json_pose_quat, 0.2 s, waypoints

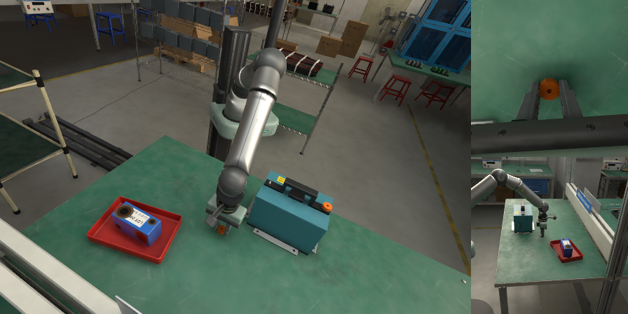R 586 -269 15, 0 0 -100, -74 -68 0, 25. Base. Camera 949 -491 662, -67 39 -63, 37 91 17
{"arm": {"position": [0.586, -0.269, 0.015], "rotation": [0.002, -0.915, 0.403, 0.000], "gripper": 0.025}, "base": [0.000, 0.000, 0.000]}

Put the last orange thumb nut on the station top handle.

{"arm": {"position": [0.586, -0.269, 0.024], "gripper": 0.000}}
